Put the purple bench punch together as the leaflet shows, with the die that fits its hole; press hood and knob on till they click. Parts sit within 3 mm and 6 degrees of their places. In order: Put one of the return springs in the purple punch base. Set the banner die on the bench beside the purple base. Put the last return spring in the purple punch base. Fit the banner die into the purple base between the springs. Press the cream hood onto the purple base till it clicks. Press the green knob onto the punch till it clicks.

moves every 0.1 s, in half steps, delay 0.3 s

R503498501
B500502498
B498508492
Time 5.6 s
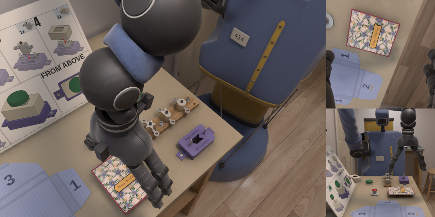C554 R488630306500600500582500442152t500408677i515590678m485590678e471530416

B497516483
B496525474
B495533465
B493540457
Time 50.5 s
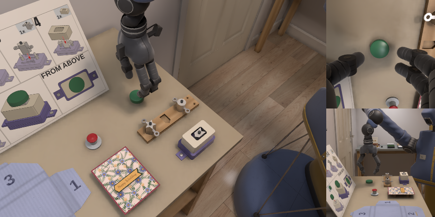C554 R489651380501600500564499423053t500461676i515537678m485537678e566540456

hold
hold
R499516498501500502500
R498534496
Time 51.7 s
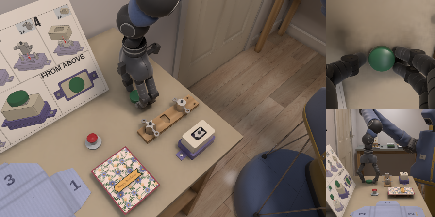C554 R488664380500600501564501423045t500465676i515533678m485532678e561547458

Rt500499500m500501500
Rt500499500i500500501m500501500
Rt500507498i500497499m500495499
Rt500516495i500491497m500489497
R501494497t500511497i500492498m500491498
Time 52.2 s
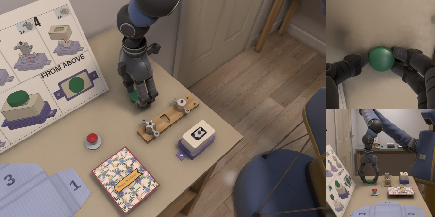C554 R488664380500600501564501423038t500469677i515530678m485529678e561547458

R501476497
R501454497t500511497i500491498m500490497
R503430497t500512496m500489497
R510418493i500490497e526466489
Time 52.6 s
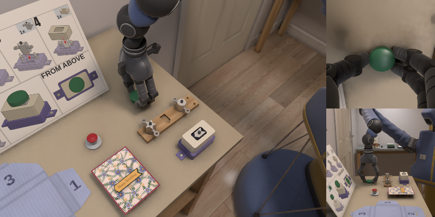C554 R488664380500600501564501423035t500471676i515529678m485529678e561547458

R529424476500498500500e527464488
R550440456e524468485
R572464435500498500500e513478485
R587484424e507488486
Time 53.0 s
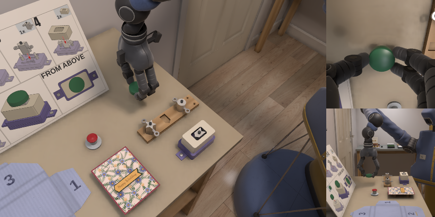C554 R489652380500600500564501423035t500471676i515529678m485528678e565541457

R594496416500498500500t500515496i500489497m500488497e502494484
R596498416499498498500t500516495i500488497m500486496e497494479
R596498416499496498500t500518494i500486496m500485495e496494476
R591498420e495496474
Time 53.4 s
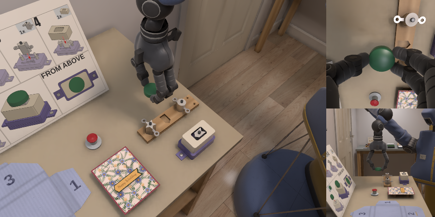C554 R502643368499600500565501424035t500471676i515528677m485528678e569535455

R580500429e495500474
R565502440497498499500m500485496e492500477
R547508457
R528512474
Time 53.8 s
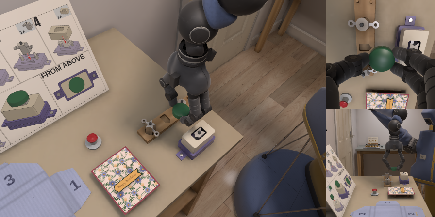C554 R521644352499600501566501425034t500471676i515528677m485528677e570533449

R514510487
hold
hold
R502498499
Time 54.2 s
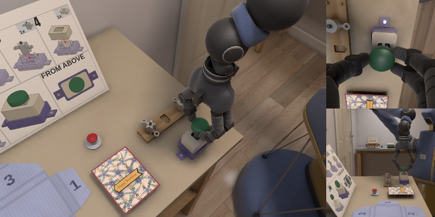C554 R531645343499600500567501425034t500471676i515528677m485528678e569533445

hold
R501500497
R499502498
R499504498
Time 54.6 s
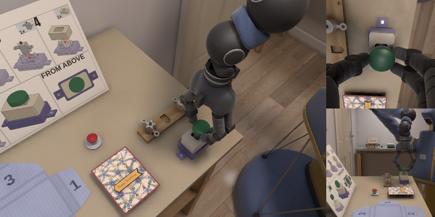C554 R532646342499600499567500426034t500471676i515528677m485528678e568534445

R502508499
R504508498
R502508499
R501504497
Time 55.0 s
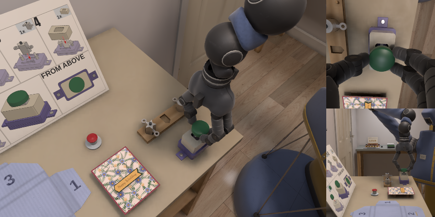C554 R532647342499600499567500426034t500471676i515528677m485528678e568534445

hold
hold
hold
R502504499t500527489i500479493m500478492
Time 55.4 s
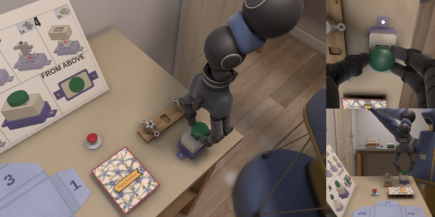C554 R532649342499600499567500425034t500471676i515528677m485528678e567535445

R502512499t500532486i500475491m500474490
R502516499t500532486i500475491m500473490
R504518498
R503524497502500499500
R501528497t500533486m500474491
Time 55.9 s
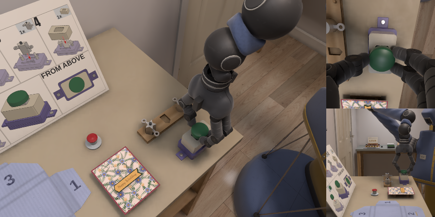C554 R532650342499600499567500425033t500472675i515528677m485527677e566536445

R501528497
R502526499
R502518499
R504510498
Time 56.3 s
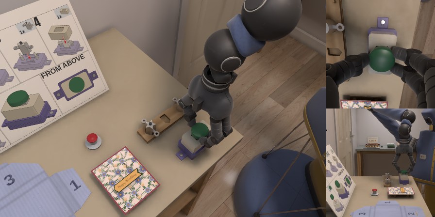C554 R532650342499600499567500425033t500472675i515527677m485527677e565536444

R504500498e504498498
R504492498e506494499
hold
hold
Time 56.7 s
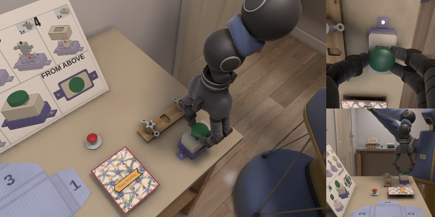C554 R532650342499600499567500425033t500472675i515528677m485527677e566536444

R503494497
hold
hold
hold
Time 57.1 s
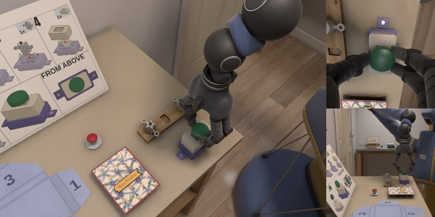C554 R532649342500600500567500425033t500472675i515528677m485528678e567535444

R502498499t500517494i500487496m500486496
R502500499t500499500i500499500m500499500
Rt500499500i500501500m500501500
Rt500498500i500503500m500503500
Rt500498500i500504500m500504500
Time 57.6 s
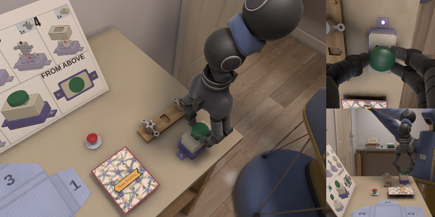C554 R532649342500600500567500425034t500472675i515528677m485528678e567535444

R501494497t500501500i500500499m500500499
R501476497t500492500i500508500m500508500
R504454498t500490500i500509500m500509500
R504432498i500508501
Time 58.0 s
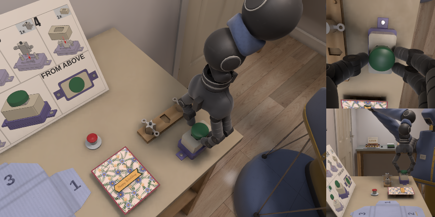C554 R532649342500600500567500425040t500468676i515532678m485531678e567535444

R504422498m500505500e534466498
R501432497t500498500e531468497
R501450497t500499501i500501500e523478497
R502474499t500499501
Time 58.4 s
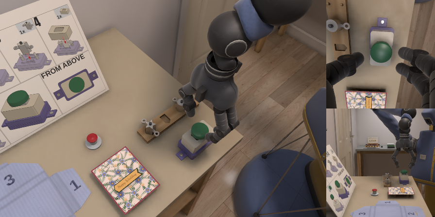C554 R532639342499600499567500425057t500459676i515540678m485539678e570532445

hold
hold
hold
hold
